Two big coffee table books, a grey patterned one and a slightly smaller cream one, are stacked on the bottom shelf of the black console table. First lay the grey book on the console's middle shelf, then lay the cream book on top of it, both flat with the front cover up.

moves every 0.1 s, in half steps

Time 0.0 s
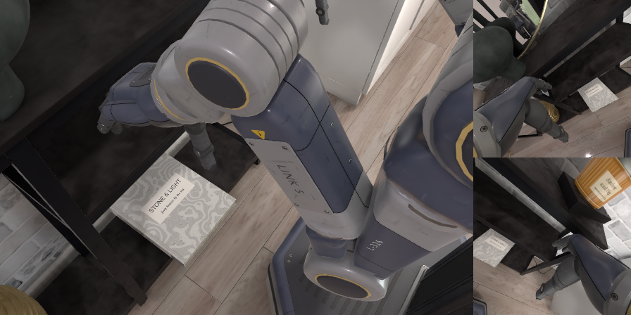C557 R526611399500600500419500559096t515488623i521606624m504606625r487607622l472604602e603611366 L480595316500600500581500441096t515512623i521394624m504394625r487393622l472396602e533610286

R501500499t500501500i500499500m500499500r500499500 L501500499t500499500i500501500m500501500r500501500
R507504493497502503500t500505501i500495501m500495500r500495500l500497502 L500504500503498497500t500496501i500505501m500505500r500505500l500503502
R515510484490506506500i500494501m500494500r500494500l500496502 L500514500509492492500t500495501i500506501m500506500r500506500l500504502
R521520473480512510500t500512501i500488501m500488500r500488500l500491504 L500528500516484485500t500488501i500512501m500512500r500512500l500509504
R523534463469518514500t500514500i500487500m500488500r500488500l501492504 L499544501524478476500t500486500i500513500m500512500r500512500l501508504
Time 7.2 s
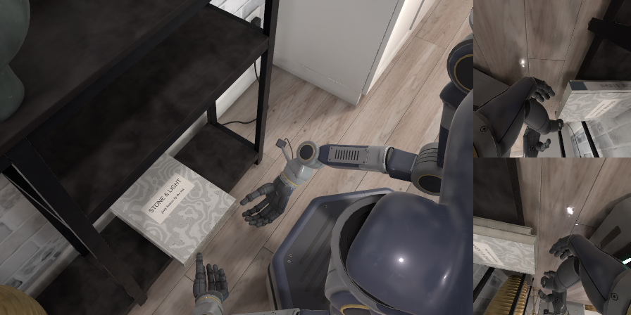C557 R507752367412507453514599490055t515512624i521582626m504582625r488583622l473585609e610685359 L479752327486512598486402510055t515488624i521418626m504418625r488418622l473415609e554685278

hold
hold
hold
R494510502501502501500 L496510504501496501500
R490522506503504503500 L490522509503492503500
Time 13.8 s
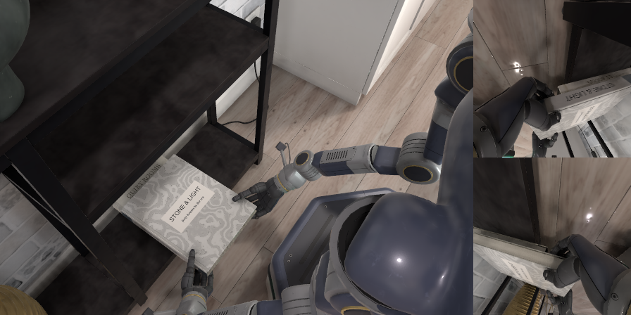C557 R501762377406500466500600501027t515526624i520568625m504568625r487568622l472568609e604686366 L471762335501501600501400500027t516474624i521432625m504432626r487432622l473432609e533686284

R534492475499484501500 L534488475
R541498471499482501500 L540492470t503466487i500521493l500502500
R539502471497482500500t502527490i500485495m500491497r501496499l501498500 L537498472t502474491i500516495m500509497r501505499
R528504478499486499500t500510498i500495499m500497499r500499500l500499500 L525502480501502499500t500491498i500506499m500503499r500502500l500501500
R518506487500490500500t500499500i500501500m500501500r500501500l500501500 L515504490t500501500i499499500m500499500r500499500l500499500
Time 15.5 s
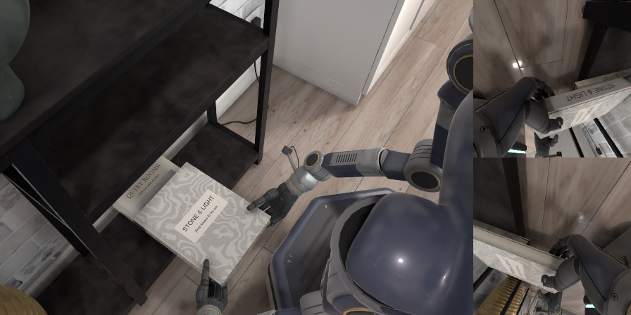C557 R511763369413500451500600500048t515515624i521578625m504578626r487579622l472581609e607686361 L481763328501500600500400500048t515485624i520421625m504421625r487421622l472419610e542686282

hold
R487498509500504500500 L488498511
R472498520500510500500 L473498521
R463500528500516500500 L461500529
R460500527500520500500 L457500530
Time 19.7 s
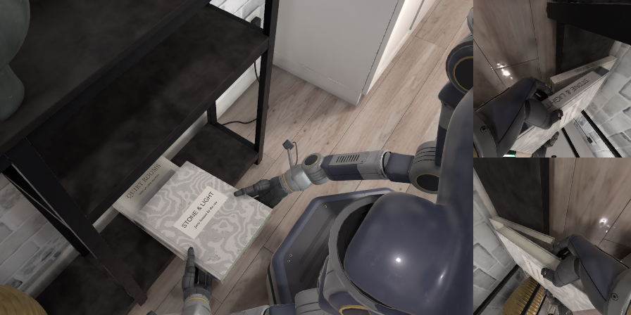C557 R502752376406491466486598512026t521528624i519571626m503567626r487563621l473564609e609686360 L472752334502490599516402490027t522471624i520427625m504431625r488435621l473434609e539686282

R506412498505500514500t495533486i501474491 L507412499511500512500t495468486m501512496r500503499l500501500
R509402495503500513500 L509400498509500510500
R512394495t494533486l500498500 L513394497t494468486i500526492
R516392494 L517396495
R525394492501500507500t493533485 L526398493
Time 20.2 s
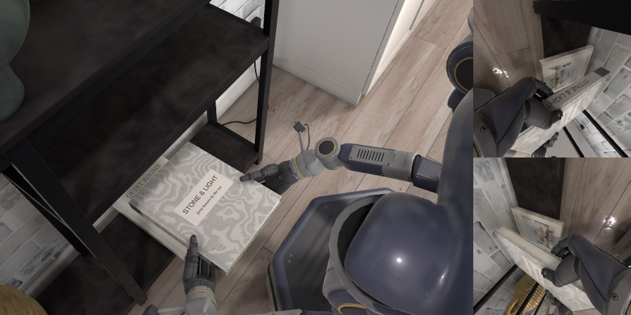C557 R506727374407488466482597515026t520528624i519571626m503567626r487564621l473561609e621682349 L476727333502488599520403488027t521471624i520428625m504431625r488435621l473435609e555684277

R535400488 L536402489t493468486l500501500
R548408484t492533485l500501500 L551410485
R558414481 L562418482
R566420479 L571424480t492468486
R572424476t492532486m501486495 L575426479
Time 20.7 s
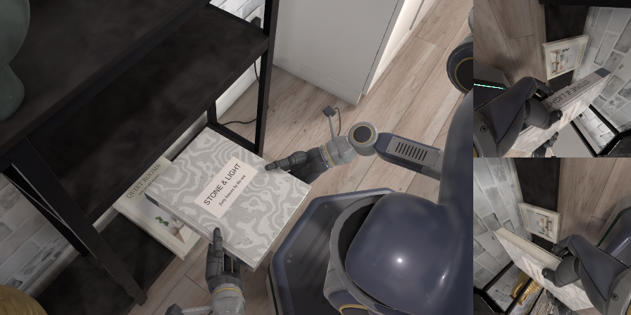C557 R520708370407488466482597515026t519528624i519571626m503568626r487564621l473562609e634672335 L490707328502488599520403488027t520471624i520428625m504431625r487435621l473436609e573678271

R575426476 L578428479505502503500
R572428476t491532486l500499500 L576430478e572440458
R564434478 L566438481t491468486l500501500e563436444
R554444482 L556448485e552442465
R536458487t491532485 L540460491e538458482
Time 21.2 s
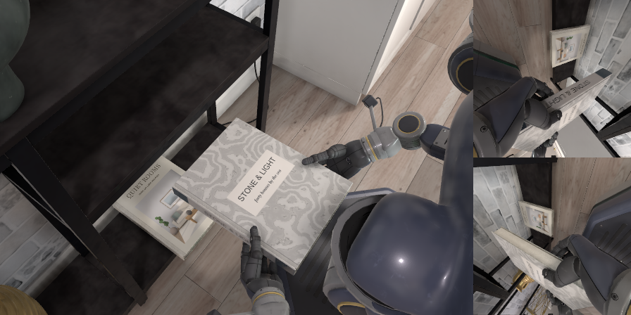C557 R539692365407488466482597515026t518528624i519571626m503568626r487564621l473561609e647654324 L509691323502487599520403487027t519471624i520428625m504431625r487434621l473437609e592662262

R522470491 L526472493e525470486
R509480495t490532485l500501500 L513484499t491468485e510484491
L504492502
hold
Lt490469486m501513496
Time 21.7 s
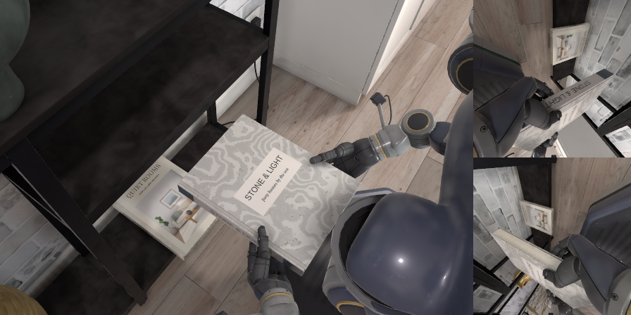C557 R543688364407487466481597515027t517527624i519570625m503568626r487565621l473562609e649650322 L513688322503487599520403486027t518471624i520428625m504431625r487434621l473437609e595658260

L500494503
R496488498 L500490503
R496478498t490533486m502486495l500499500e496486496 L501480501e501484501
R496468498e495472497 L501468501e501468501
R496458498e496462498 L500458503e501458501
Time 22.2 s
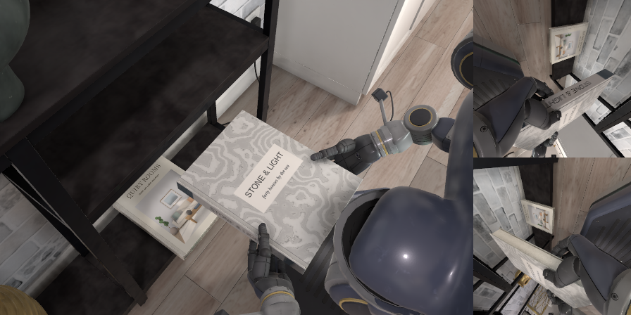C557 R543685364407487466481597515027t516527624i519570625m503568626r487565621l473562609e649647321 L513685322503486599520403486027t518471624i520428625m504430625r487434621l473437609e595655260

R496450498e499458499 L500452503t489469486r501504499e501456501
R496440498e501454499 L501442504e503454500
R497442497e501454499 L503444503e504456502
R497450497e501458499 L501450501e503458503
R496454498e500460500 L500454503e501458501
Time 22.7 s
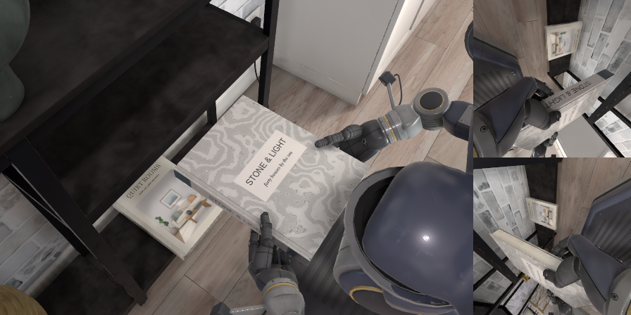C557 R543671364407487466481597514027t516527624i519570625m504568626r487565621l473562609e649635321 L513671322503486599520403486027t516471624i520428625m504430625r488433622l473437609e595643260

R496452498e500458500 L501454504e501456501
R497452497e500458500 L501454504e501456501
R497454497e500458500 L501456501e501458501
R496454498e499460499 L500454503e501458501
R496452498e499458499 L501452504e503458503
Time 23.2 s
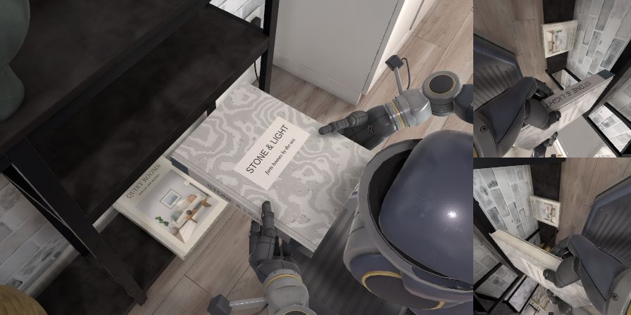C557 R543661364407487466481597514027t516527624i519570625m504568626r487565621l473562609e649624321 L513661322503486599519403486027t516471624i520428625m504430625r488433622l473437609e595632259

R496452498e500458500 L501452504e503458503
R497452497e500458500 L501454501e501458501
R497454497e500458500 L501456501e501458501
R496456498e500460500 L503458503e501458501
R496456498e500460500 L501456504e501458501
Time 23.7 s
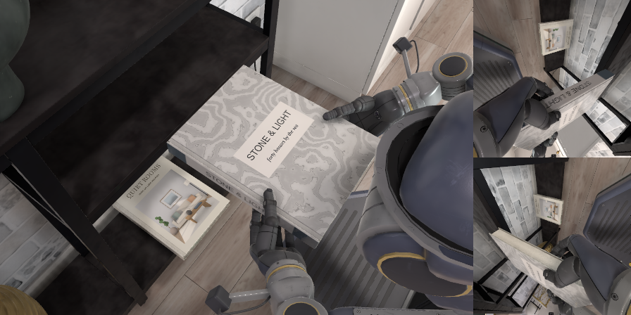C557 R543648364407487466481597514027t515527624i519570625m504568626r487565621l473562609e649613321 L513648322503486599520403486027t516471624i520428625m504430625r488433622l473437609e595621260

R496454498e500458500 L500454503e501458501
R497452497e500456500 L500452503e501456501
R497454497e500458500 L503456503e503456503
R497464497e499462501 L503464503e501458501
R496474498e499474501 L503476503e501470501
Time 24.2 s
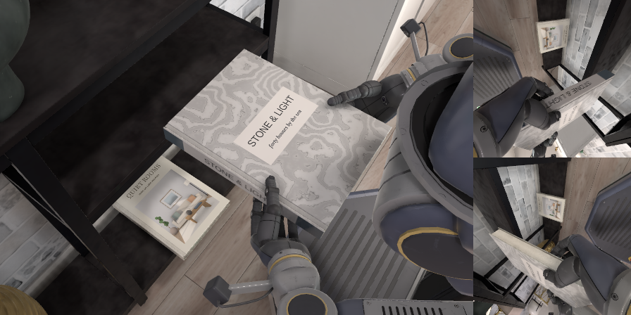C557 R543639364407487466481597514027t515527624i519570625m504568626r487565621l473562609e649601321 L513638322503486599520403486027t516471624i520428625m504430625r488433622l473437609e595609259

Re497488500 Le500488503
L500494503
hold
R497492497
hold
R496492498 L501494504
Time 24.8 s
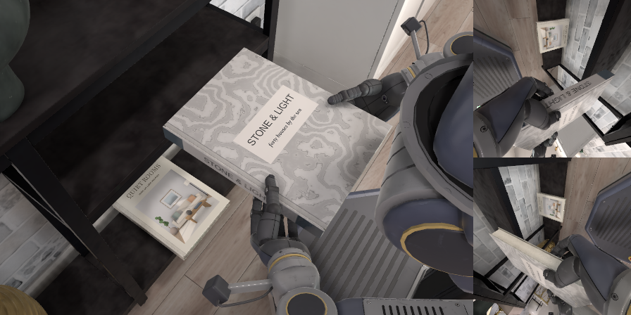C557 R543638364407487466481597514027t515527624i519570625m504568626r487565621l473562609e648600321 L512638322503486599520403486027t516471624i520428625m504430625r488433622l473437609e595608260

R484494509 L488494513
R466496519 L472496525
R444498536 L448500541
R423500552 L427502557
R411502560 L417502566
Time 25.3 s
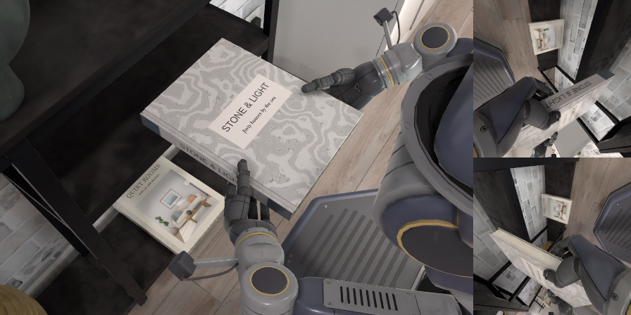C557 R529639373407486466481597514027t515527624i519570625m504568626r487565621l473562609e640614329 L499639331503486599520403486027t516471624i520428625m504430626r488433622l473437609e584619261

R410500561i502474491r501497500l499500500 L414502566
R413500559 L415502564
R416502556 L421502562
R431508548501500501500i499476492r500496499 L434508553
R444514539 L448512544500500500500
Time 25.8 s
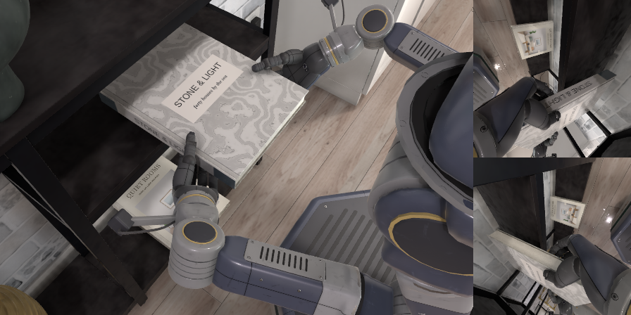C557 R508643388407487466481597513027t515527624i523570626m504568626r488566622l472562609e621631348 L479643346503486599519403486027t515471624i520428625m504430626r488433622l473436609e560632270

R456516529501500501500 L460516533499500499500
R465516521500502500500 L467516526499498499500
R477514513497502497500l501500500 L479514519497498497500
R485510508496500493500 L489510512495500494500
R491504502494500490500 L495504507492500491500
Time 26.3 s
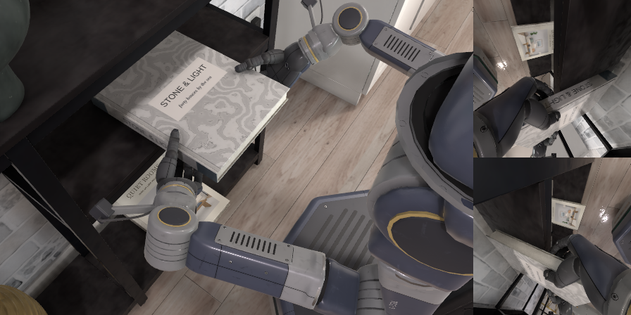C557 R502648393406491466487599510027t515527624i523570626m504568626r487566621l472563609e613634355 L472648351502490599514402489027t515471624i521428625m504430626r488432622l473436609e551635276

R494502500492500488500t496527490i498481494m500489496 L498504504489500488500t495475490i500521494m501512496r500503500
R497500497492500488500t498510498i499493499m500495499r500498500 L501502501488500487500t498490497i500508498m500505498r500502500l500501500
R499498496491500487500t502499500i500501500m500500499r500499500l500499500 L501500501488500487500t502499500i500498500m500499500r500501500l500501500
R499498496492500488500t502498500i501503500m500501500r500500499l500499500 L504500502491500490500t502500500i500496500m500498500r500499499l500500499
R500498494493500493500t502498500i501504500m500503500r500502499l500500499 L503500500493500493500t502501500i500495500m500497500r500498499l500499500
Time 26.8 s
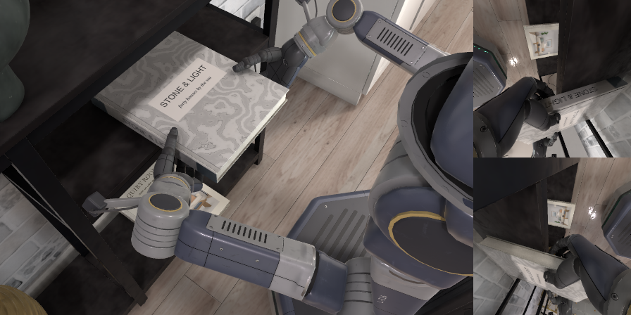C557 R501649393406499467499600502032t514524624i523571626m504570626r487569622l472567610e609635359 L472649351502499600502400499032t514475624i521427625m504429626r487430622l473432609e547635278

Rt502497500i500505500m500504500r500503499l500502499 Lt501502500i500495500m500496500r500497499l500498500
Rt501490500i499510500m500510499r501507500l499510500 Lt501511500i500491500m500491500r500490500l498490501
Rt501486500i498512500m500512499r501516500l499519499 Lt501517500i500489500m500490500r500487500l499487500
Rt500490500i498507500m500509499r500512500l500517499 L501502499499498499500t501513500i500494500r500490500l500487499
R501500501l501508499 Lt500506500i500499500l501492499
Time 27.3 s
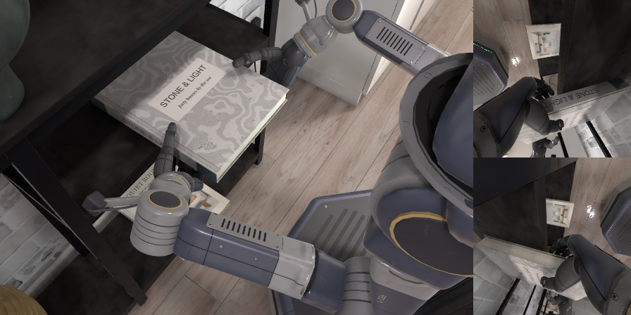C557 R501649392406499467499600500057t515511624i521583626m504583625r488583622l472586609e609635359 L472649351501500600500400500058t515490624i521416625m504418626r487417622l473417609e546636278

Rr500501500 Ll500496500
Lt500499500
hold
hold
R501500499
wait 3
R515498490 L513498491
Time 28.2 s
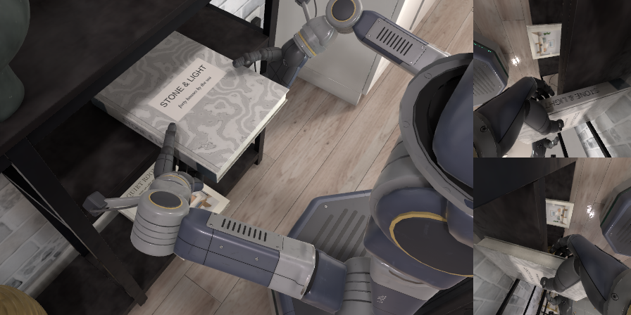C557 R502649393406499467499600500057t515511624i521583626m504583625r488584622l473585609e609635359 L472649351501500600500400500057t515489624i521417625m504417626r487417622l473415609e546636278

R530498479t500499500i500501499m500501500r500501500l500501500 L530498479t500501500i500499500m500499499r500499500l500499500
R550498466 L550498463
R567498454i500501500 L567498452t500502500i500498500m500498500r500498500l500499500
R575498446500500500500t500499500m500501500 L575498446i500499500r500499500
R575498446t500499500i500501500m500502500r500501500l500500501 L575500446i500499500r500499500l500499500
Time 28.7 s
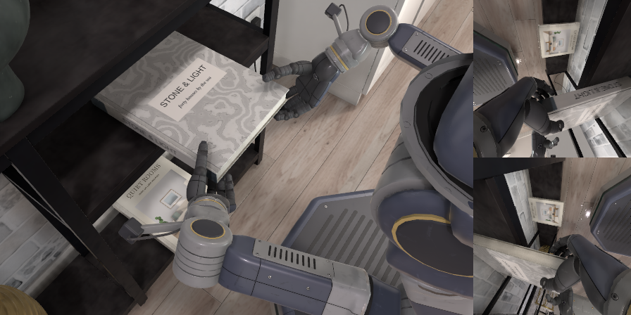C557 R518649381406500467500600500059t515510624i521584625m504584625r488584622l473587609e622631347 L488649340501500600500400500060t515491624i521416625m504415625r487415622l472413609e561632270

R571504448i500501500 L572504452i500499500r500499500
R561510451t500499500m500501500l500501500 L568510459
R541526461 L551526473
R518542476 L532542491
R498542489 L509542508
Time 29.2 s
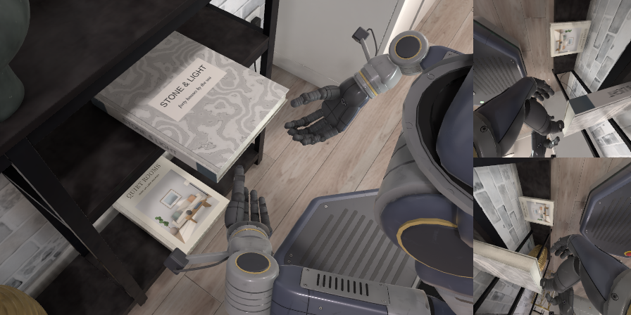C557 R529656371406500467500600500061t515509624i521585625m504585625r488585622l473588609e634621334 L502656332501500600500400500061t515491624i521415625m504415626r487414622l472412609e578623262

R483534502 L493532517
R471518515 L477518523
R465506523 L464506526
R459500529 L460500530
R456500531 L457500533
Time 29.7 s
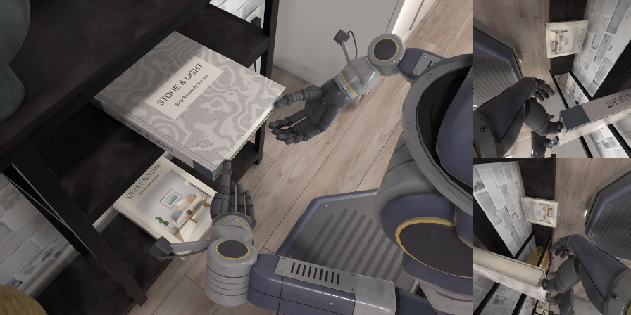C557 R520659376406499467499600500062t512509624i521585625m504585625r488585622l473588609e628626340 L494659339501500600501400500061t512491624i521415625m504415626r487414622l472412609e570628265

R454498533t504500500 L453500534t504500501
R456498531 L454498533t505500501
R461500529t505500500 L460498530t506500501
R467500524t505500501 L466498525
R478500517t505500501 L476498516t506500500
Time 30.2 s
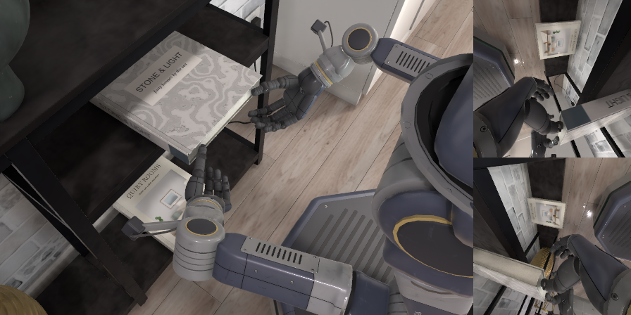C557 R510659383406499466499600500062t513508624i521585625m504585625r488585622l473588609e619632349 L483659347501500600501400500061t513491624i521415625m504415626r487414622l472412609e559633271

R488498511t505500501 L487498509t507500500
R496498504
Rt506500500
L497500500
Rt506500500 Lt506501500
L500500500
R506502498 L506500495t507500501
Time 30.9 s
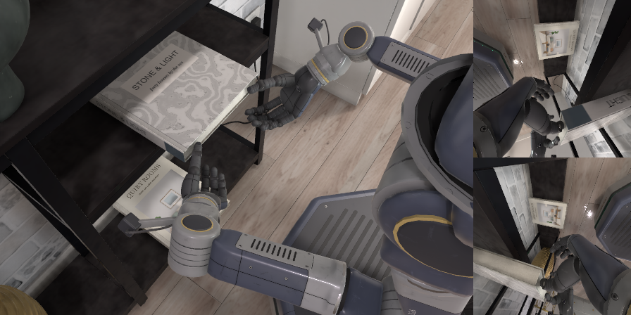C557 R509659384406500467499600500062t514508624i521585625m504585625r488585622l473588609e618633351 L482659347501500600501400500062t514492624i521415625m504415626r487414622l472412609e557633272

R513506491 L513504488
R521516481499500499500 L521516481500498497500
R523528474497498497500t498500500r500499500l500499500 L524528476500498497500t498498500i500501500m500501500r500501500l500501500
R513550472496496496500t497506500i500497500m500499500 L514550474496496496500t496494499i500504500m500502499
R497570473495496494500t496503500m500497500r500498500l500497500 L500570476495492494500t495499499i500503500m500502500r500503500l500503500
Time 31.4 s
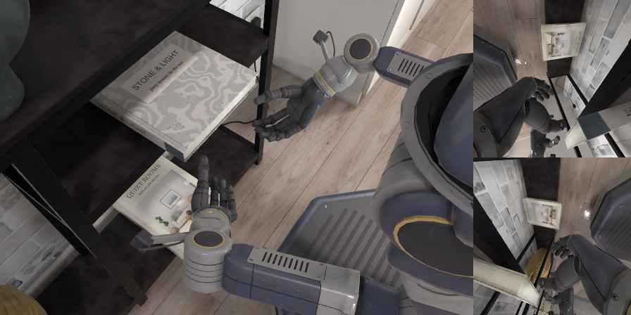C557 R513664380406501466501600499062t518508625i521585625m504585625r488585622l473587609e621631348 L486664343500500600499400500061t519491625i521415625m504416626r487415622l473413609e562632270

R483584475496496493500t498511499i500494500r500498500 L486584478493490493500t497496500i500504500m500503500l500502500
R474592477495498491500t499501500i500497500m500497500r500497500l500497500 L479592479493490493500t499487499i500509500m500506500r500503500l500503500
R472596477494498490500t500506500i500496500 L477596480493490493500t500496500i500502500m500501500
R474596477494496490500t500509499i500494500m500496500r500497500l499498500 L476596482491490492500t500490499i500505500m500503500r500503500l500502500
R476590479495496491500t500501500i500499500m500499500 L477590483491490492500t499505500i500497500m501500500
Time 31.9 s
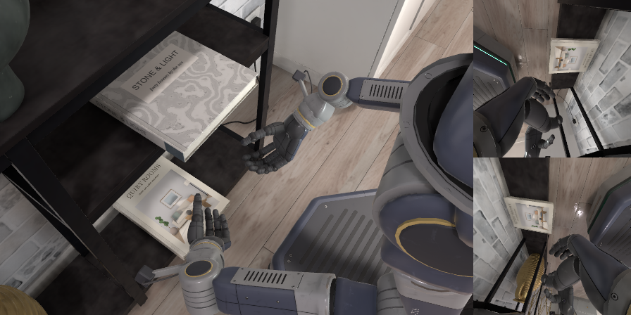C557 R506692373408506462509599493046t516518624i521578625m504581625r488581622l473583609e614634356 L481692337490507599491401506045t516481624i521423625m504420625r487419622l473417609e556634274

R478580482495496491500t499497500m500498500l500498500 L480580483493490493500i500499500m500501500r500502500l500502500
R485560486l500499500 L485558486495492494500
R492538491497500497500 L492536491495496497500
R498518494497500497500 L497516497
Rt500499500 L499504499
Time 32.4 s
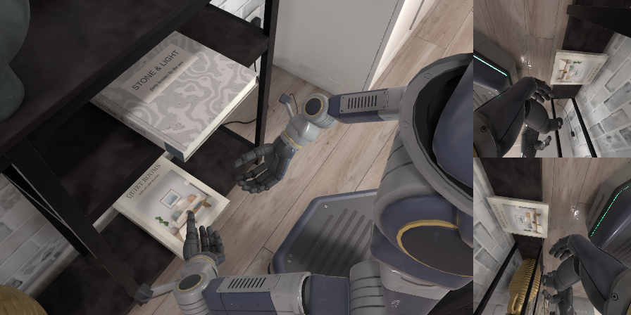C557 R503706369408508461513599490048t515515624i521579625m504579625r488580622l472582609e607636363 L477706334486512598486401510049t515485624i521422625m504421625r487420622l473419609e550635278

hold
hold
R500500500
R500504500 L501504501
R500512500e500514500 L500514500e500514497
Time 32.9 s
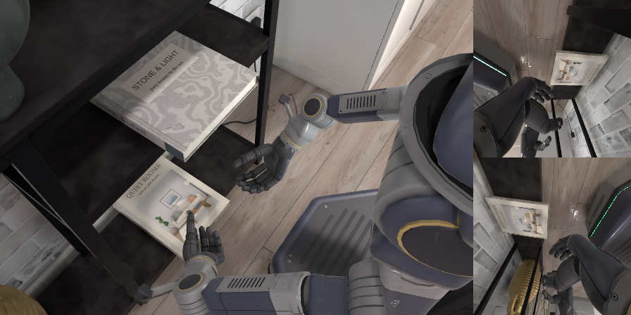C557 R502707369409509460514598490049t515515624i521579625m504579625r488580622l472582609e607636363 L477707334485512598486401510049t515485624i521422625m504421625r487420622l473419609e549635278

R501524499e501528499 L500524500e501528499
R501534499e501538499 L503532500e503538497
R500540500e499540501 L501540499e500540500
R501550501e496542504 L500550500e496542504
R500552500e496542504 L500552500e494542505
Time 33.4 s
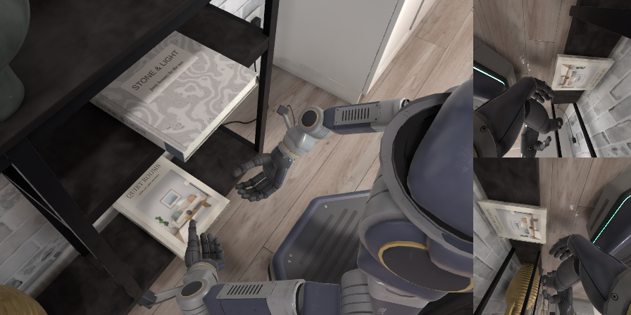C557 R502717369409509460514598490049t515515624i521579625m504579625r488580622l472582609e606645363 L477717334485512598486401510049t515485624i521422625m504421625r487420622l473419609e549645278

R500546500e499542501 L500544500e499542501
R500538500e500542500 L500540500e501542499
R500538500e501542499 L501540499e501542499
R500542500e500542500 L501542499e501542499
R501542499e500542500 L500542500e500542500
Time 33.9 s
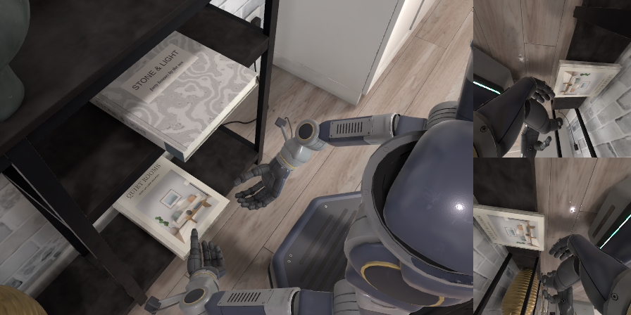C557 R502730369409509460514598490049t515515624i521579625m504579625r488580622l472582609e606657364 L477730334485512598486401510049t515485624i521422625m504421625r487420622l473419609e549657278

R501538501e501542499 L500538500e500542500
R501540501e500542500 L500538500e501542499
R500542500e500542500 L501542499e500542500
R500542500e499542501 L501542501e500542500
R500542500e500542500 L500540500e500542500
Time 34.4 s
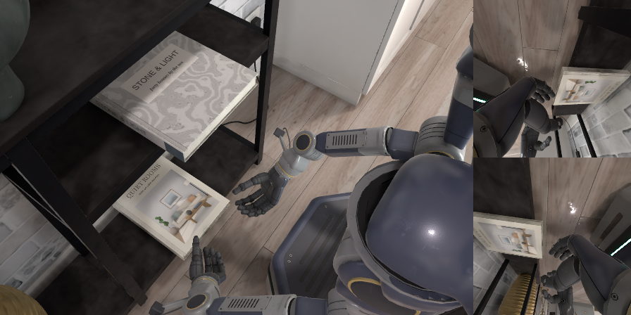C557 R502741369409509460514598490049t515515624i521579625m504579625r488580622l472582609e606668364 L477741334485512598486401510049t515485624i521422625m504421625r487420622l473419609e549668278

R500540500e500542500 L500540500e500542500
R500538500e501542499 L500540500e500542500
R501540499e501542499 L500540500e501542499
R501542499e500542500 L500540500e500542500
R501542499e500542500 L501540499e501542501
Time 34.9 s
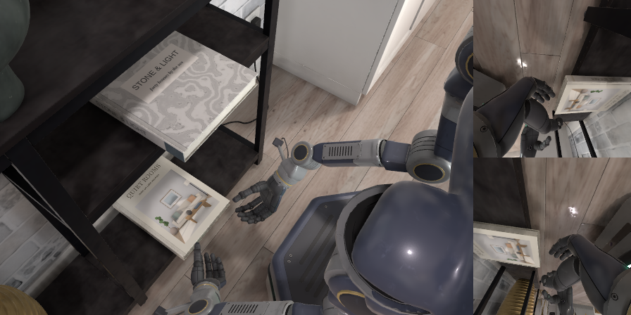C557 R502753369409509460514598490049t515515624i521579625m504579625r488580622l472582609e606680364 L477753334485512598486401510049t515485624i521422625m504421625r487420622l473419609e549680278

R500540500e500542500 L501542499e501542501
R500536500e501542499 L500538500e501542499
R500528500e504542496 L501528501e506540495
R500520500e504530496 L500518500e506530498
hold
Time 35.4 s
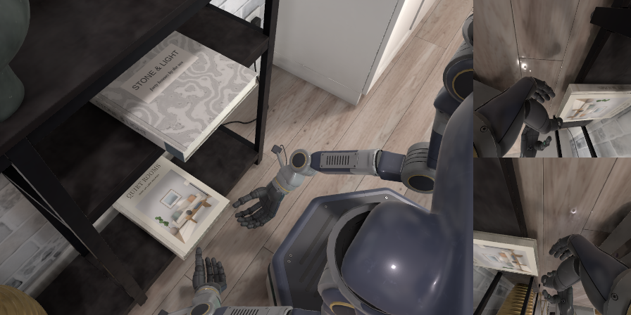C557 R502761369409509460514598490049t515515624i521579625m504579625r488580622l472582609e607691363 L477761334485512598486402510049t515485624i521422625m504421625r487420622l473419609e550690277

hold
L501500501
hold
hold
R496512504503502503500 L496512504501496501500
R488524508504504504500 L487524509502492506500
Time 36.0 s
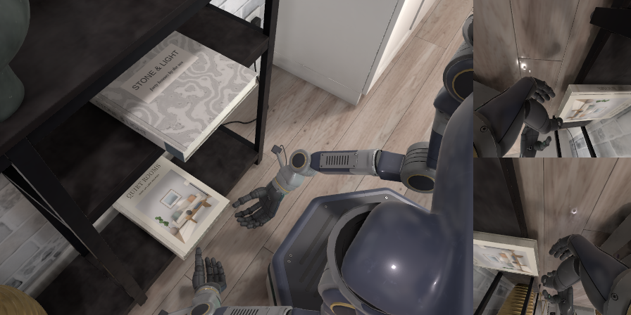C557 R502762370408508461513599490049t515515624i521579625m504579625r488580622l472582609e606691363 L477762335484512598487401510049t515485624i521422625m504421625r487420622l473419609e549690278

R479534513505508506500 L481534514504488507500
R473540518508512506500 L478540520504484507500
R475532520505514503500 L475530523501484507500
R473516521503516500500t500502500i500498500m500498500r500497500l500498500 L473514521500486506500r500502500l500502500
R472504520503516500500t501507500i500497500 L473504521499488501500t501493500i500504500m500502500
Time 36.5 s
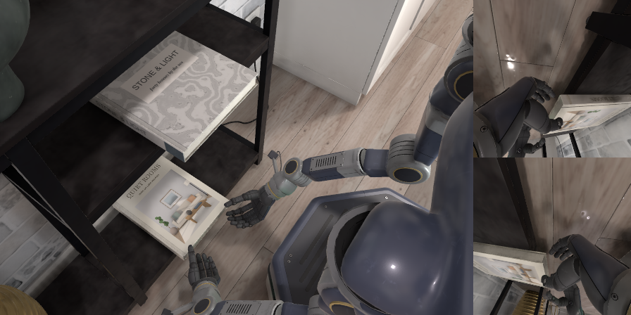C557 R495770375404506472508599493049t515515624i521579625m504579625r488579622l472581609e599691369 L470770340471508595492401506049t515485624i521422625m504421625r487421622l473419609e544691280

R473500518501516499500t500503500i500497500m500497500l500496500 L473502521500488500500t500497500m500503500r500503500l500503500
R479500516501514499500t500510500i500490500m500490500r500490500l500489500 L479500516500490500500t500489500i500511500m500511500r500511500l500510500
R487500509501510499500t500511500i500488500m500488500r500488500l500487500 L485498510499494501500t500489500i500512500m500512500r500512500l500512500
R493498504t500511500i500488500m500488500r500488500l500487500 L493498507i500513500m500512500r500512500l500511500
Rt500503500i500498500m500498500l500495500 Lt500491500i500506500m500505500r500505500l500505500
